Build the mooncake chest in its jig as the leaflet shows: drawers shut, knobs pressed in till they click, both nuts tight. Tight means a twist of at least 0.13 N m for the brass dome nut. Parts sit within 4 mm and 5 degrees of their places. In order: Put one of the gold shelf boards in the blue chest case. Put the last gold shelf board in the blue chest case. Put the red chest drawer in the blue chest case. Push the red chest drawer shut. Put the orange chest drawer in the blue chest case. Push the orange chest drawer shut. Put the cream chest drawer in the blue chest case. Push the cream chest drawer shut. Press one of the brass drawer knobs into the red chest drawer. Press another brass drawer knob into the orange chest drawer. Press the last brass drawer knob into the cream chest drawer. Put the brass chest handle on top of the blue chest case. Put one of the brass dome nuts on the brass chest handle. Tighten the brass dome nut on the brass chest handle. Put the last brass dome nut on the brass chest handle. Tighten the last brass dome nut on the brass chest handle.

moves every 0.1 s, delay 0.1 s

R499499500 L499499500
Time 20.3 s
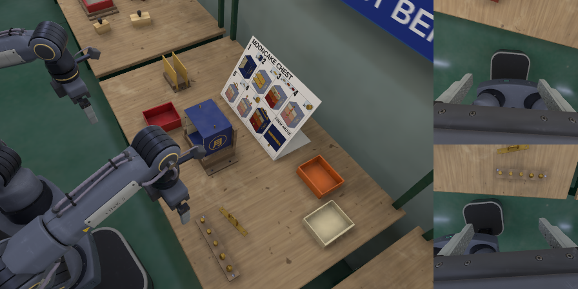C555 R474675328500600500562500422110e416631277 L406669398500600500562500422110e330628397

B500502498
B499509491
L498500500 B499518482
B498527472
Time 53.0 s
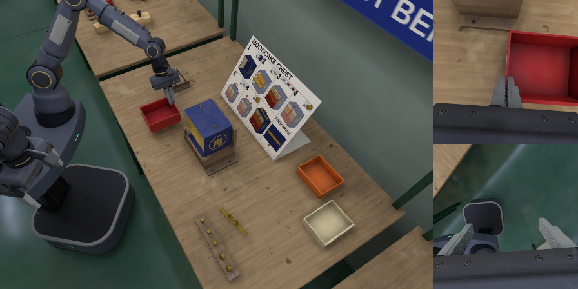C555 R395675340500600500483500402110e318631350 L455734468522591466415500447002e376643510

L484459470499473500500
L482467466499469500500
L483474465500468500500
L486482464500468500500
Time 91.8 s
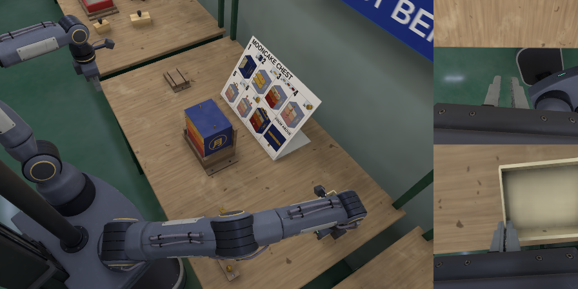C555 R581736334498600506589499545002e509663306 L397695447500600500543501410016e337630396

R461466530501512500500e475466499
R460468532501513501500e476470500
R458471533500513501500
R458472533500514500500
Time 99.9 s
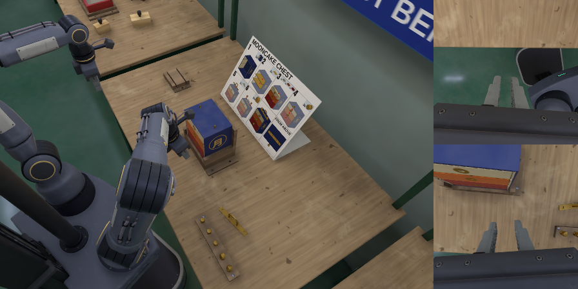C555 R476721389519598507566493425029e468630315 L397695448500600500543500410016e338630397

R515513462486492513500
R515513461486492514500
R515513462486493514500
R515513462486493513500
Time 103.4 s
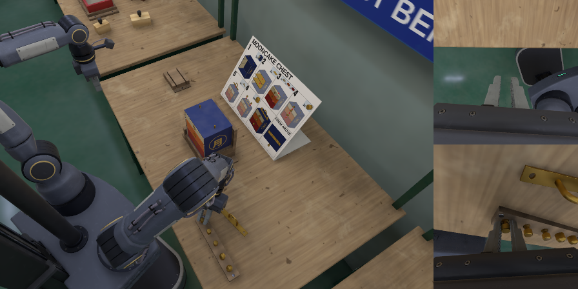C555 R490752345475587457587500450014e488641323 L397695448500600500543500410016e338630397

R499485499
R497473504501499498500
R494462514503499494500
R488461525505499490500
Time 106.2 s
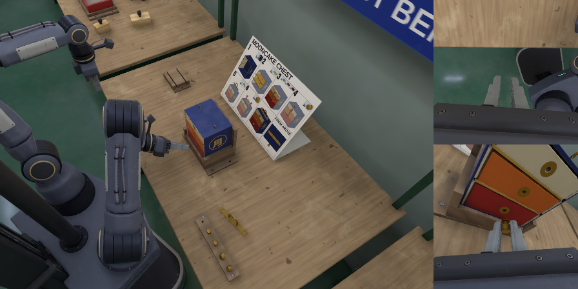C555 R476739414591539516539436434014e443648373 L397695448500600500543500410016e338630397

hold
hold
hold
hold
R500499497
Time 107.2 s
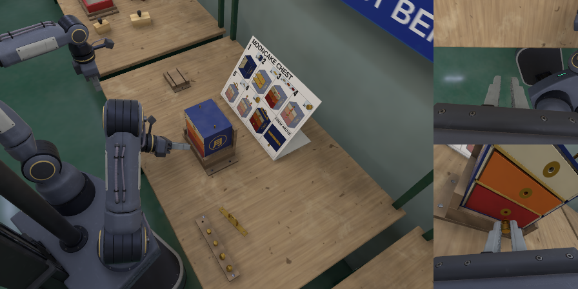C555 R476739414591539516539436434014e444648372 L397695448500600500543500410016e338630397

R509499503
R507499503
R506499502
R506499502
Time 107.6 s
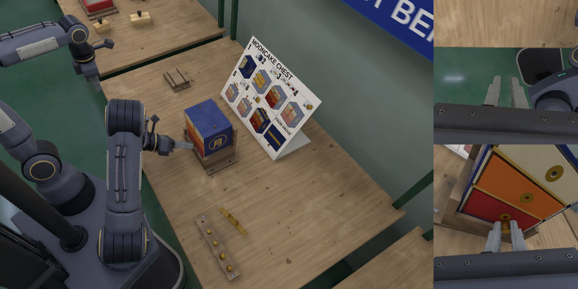C555 R480739415591538515538435434014e445649373 L397695448500600500543500410016e338630397

R506499502
R506500502
R503500500
R501500499
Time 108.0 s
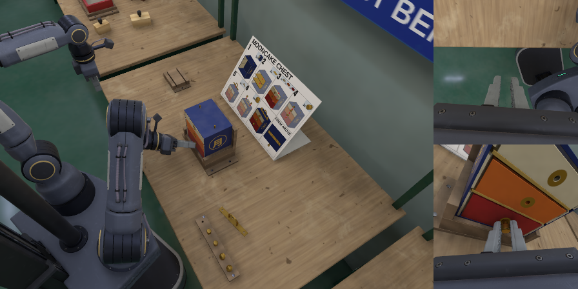C555 R481739416591538515538435434014e446649373 L396695448500600500543500410016e338630397

R499500498
R497500497
hold
hold
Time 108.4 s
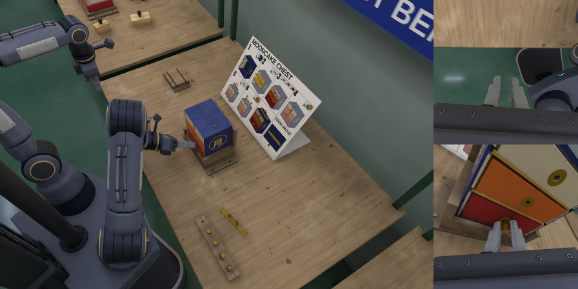C555 R481739416591538515538435434014e445649373 L397695448500600500543500410016e338630397

R499499498
hold
hold
R501500499
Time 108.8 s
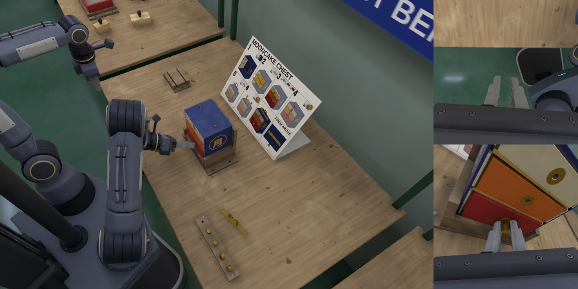C555 R480739415591538515538435434014e445649373 L397695448500600500543500410016e338630397

R503500500
R504500501
R504500501500500500515
R503500500
hold
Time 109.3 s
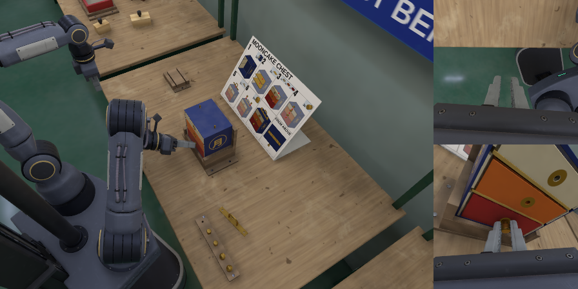C555 R481739416591538515538435434014e445649373 L396695448500600500543500410016e338630397

hold
hold
hold
R498499498
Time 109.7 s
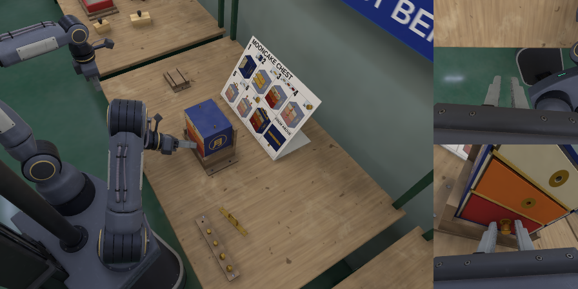C555 R482739416591538515538435434029e446649373 L397695448500600500543500410016e338630397

R490499493
R481498487500500501500
R475492481497499504500
R475487477494499507500
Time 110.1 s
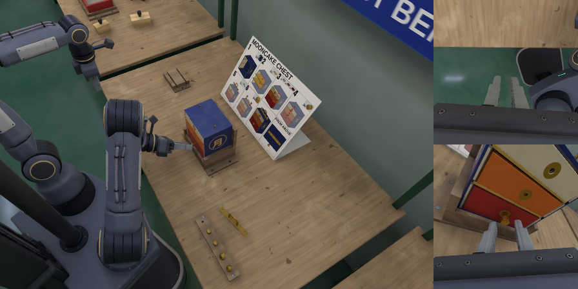C555 R475738412590540515540435435029e443647371 L396695448500600500543500410016e338630397

R482487477490499510500
R490491480487499513500
R497494484486499514500
R500496485486499515500
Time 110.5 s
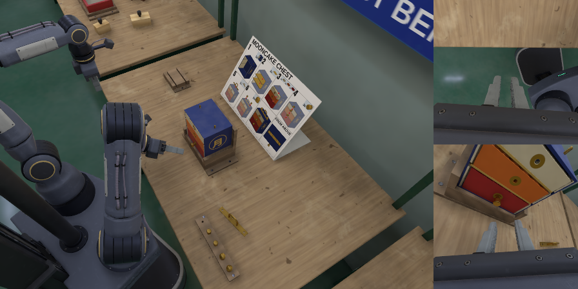C555 R470734404582557509552433447029e449639360 L397695448500600500543500410016e338630397

R502497485486499515500
R503498485486498515500
R504498484486498514500
R506498482486498514500
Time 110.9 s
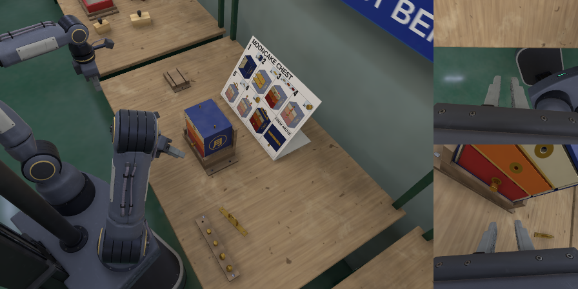C555 R471734398568573498567437461029e458636351 L397695448500600500543500410016e338630397

R507499480486499514500e523498482
R508500478486499514500e523499482
R510500475486499514500
R511500472486498514500
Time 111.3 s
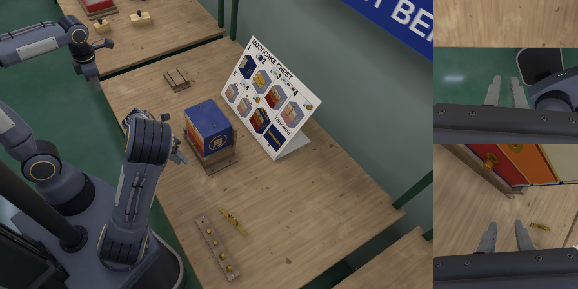C555 R474733390552584483580445474029e467635343 L397695448500600500543500410016e338630397

R512500469486498514500
R514501467486499514500
R515502465486499514500
R517502463486499514500
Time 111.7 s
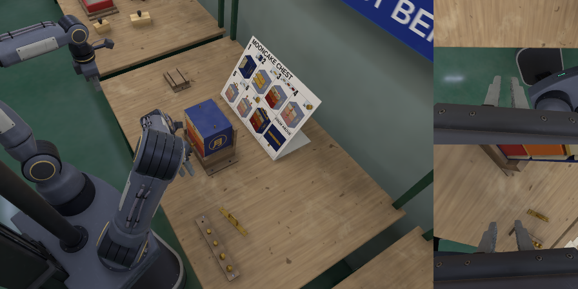C555 R479734377535588468590459486029e473635335 L397695448500600500543500410016e338630397

R518502460486498514500
R519503459486498515500
R519503458486498514500
R520505456485499514500
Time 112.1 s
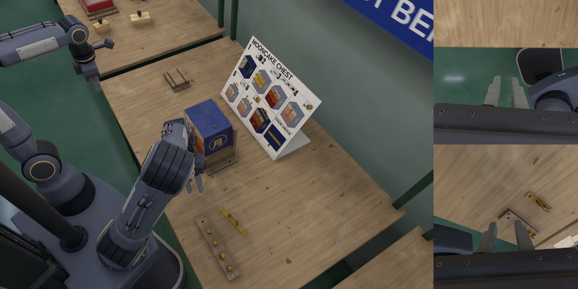C555 R487735360518586451597477495029e478636328 L397695448500600500543500410016e338630397

R520507454485498514500
R519511455487498514500
R516517459489499511500
R512521467491499508500
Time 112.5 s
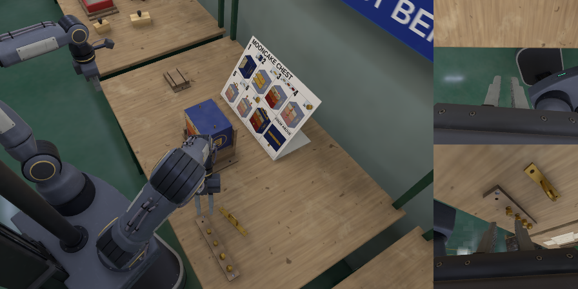C555 R494740342503577436600496499029e483639326 L397695448500600500543500410016e338630397

R507515480
R502505492
R499499499500500500500
R499499500
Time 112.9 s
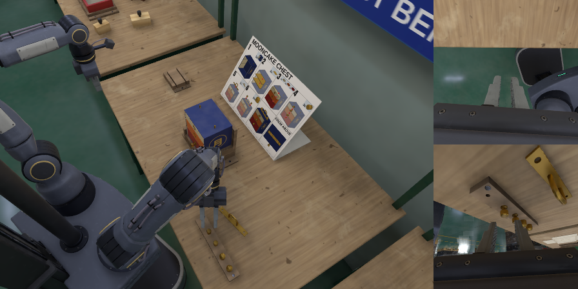C555 R496744337500574433600500500029e486641327 L397695448500600500543500410016e338630397

hold
hold
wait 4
R499509497
R499518493
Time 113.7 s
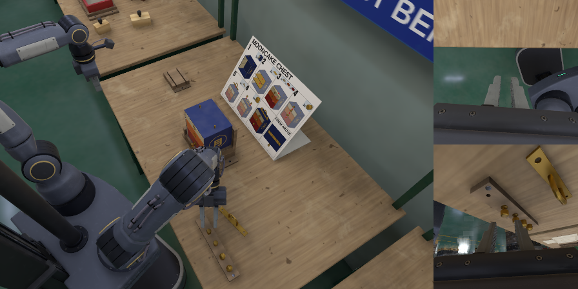C555 R496744338500574433600500500029e487641328 L397695448500600500543500410016e338630397

R499521492
R499516493
R499509496
hold
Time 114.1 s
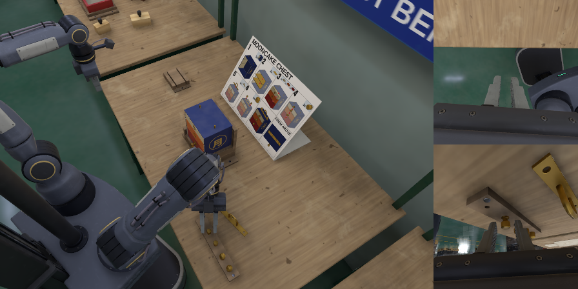C555 R496752335500574433600500500029e490644330 L397695448500600500543500410016e338630397

hold
R500500499500500500471
hold
hold
hold
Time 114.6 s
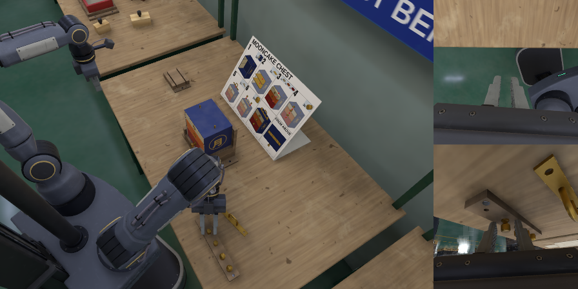C555 R496752335500574433600500500018e490644330 L397695448500600500543500410016e338630397

hold
hold
R499498500
R499489500
R499478501501500499500
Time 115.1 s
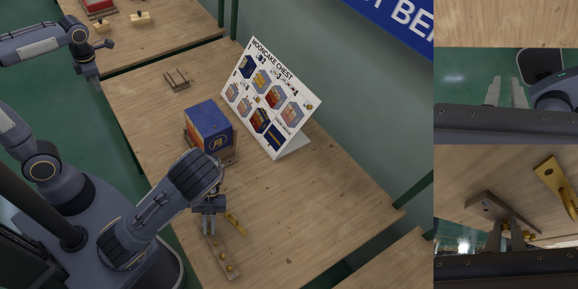C555 R496752335500574433600500500014e489643330 L397695448500600500543500410016e338630397

R497465507504501496500
R493458515506502493500
R490463524509503489500
R489475529511503487500
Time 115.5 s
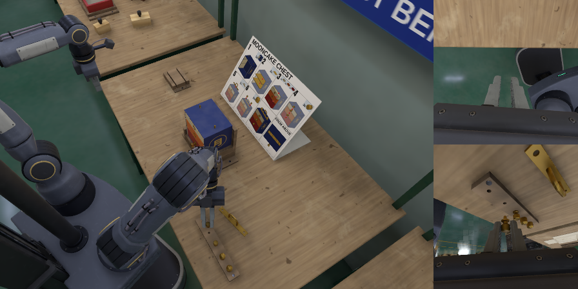C555 R494737339504578438600493498014e479635321 L397695448500600500543500410016e338630397

R489485531512503486500
R488490532513503485500
R488494532513503485500
R489496532513504485500
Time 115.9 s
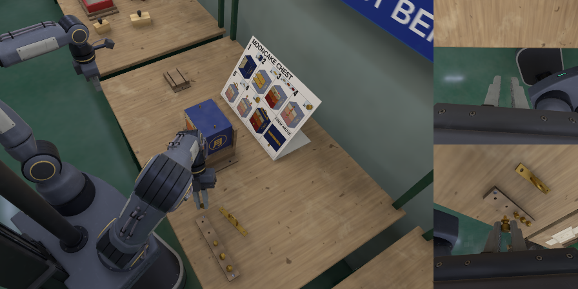C555 R490732352519585451596473491014e474633320 L397695448500600500543500410016e338630397

R489496532513504486500
R489496532513503486500
R488496532513503485500
R488496532513503485500e496501517
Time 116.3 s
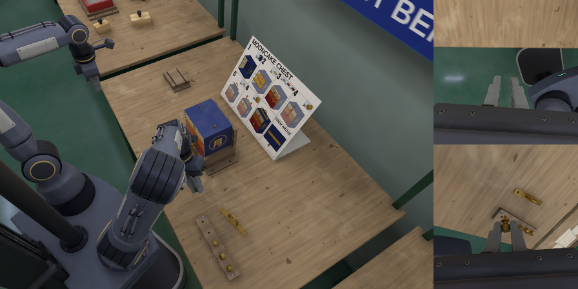C555 R486730366535587465588456480014e472632325 L397695448500600500543500410016e338630397

R488495532513503485500
R489495531513503486500
R489495531513503486500
R489494531513503486500
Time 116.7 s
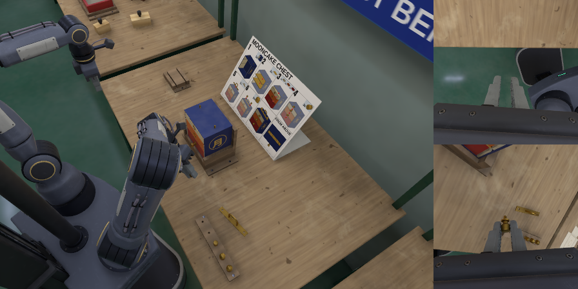C555 R481728379552583478576444467014e469633334 L397695448500600500543500410016e338630397

R489494531513503485500
R489494531513504485500
R490494531513504485500
R490494531513503485500
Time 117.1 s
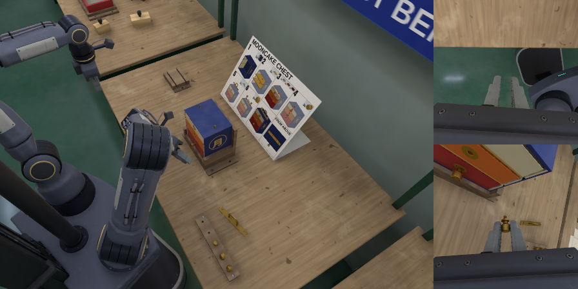C555 R477726393568573489561436452014e462635346 L397695448500600500543500410016e338630397

R491495531513503485500
R494497532513503486500
R501501533511502487500
R506505532510502489500
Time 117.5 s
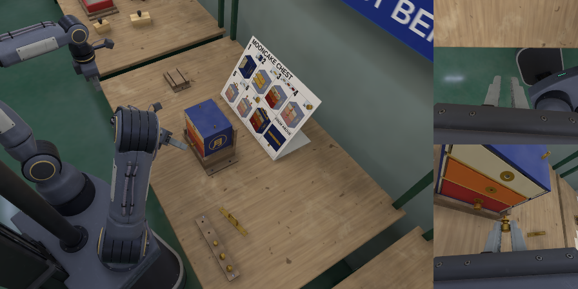C555 R474725406581558497544435438014e454639359 L397695448500600500543500410016e338630397

R506505520506501493500
hold
hold
hold
